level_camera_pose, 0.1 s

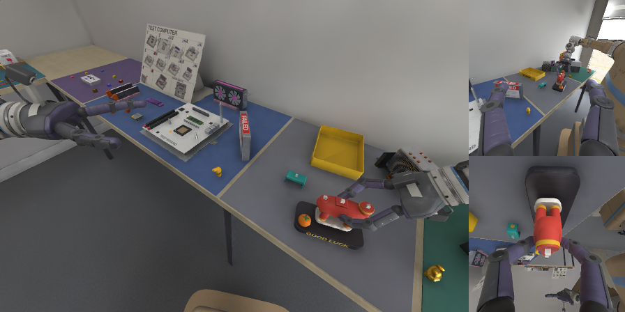R 244 363 205, -60 77 21, -35 -1 -94, 35, tips 0 -26 146, 0 26 146. L -193 187 279, 99 7 11, 11 -12 -99, 126, tips 0 75 146, 0 -74 147. Base. Camera 452, 0 71 71, 100 0 0
R561591301440577521465499406035t500500500i500500500 L452547320599507511511488401126t500500500i500500500 B500500500

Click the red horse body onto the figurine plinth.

R561592301440577521465499406020t500525490i500464484
